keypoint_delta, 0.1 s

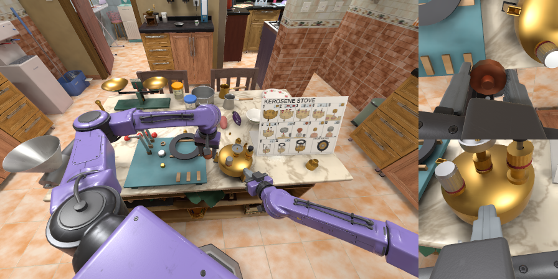R 166 608 337, -28 49 82, 94 -1 33, 0. L -6 537 387, 0 100 -1, 98 0 -20, 45. Base. Head 31 49. Camera 701, 0 75 66, 100 0 0

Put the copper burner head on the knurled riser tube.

R500503502500502498500502498 L564484523491500522509500478 E499500
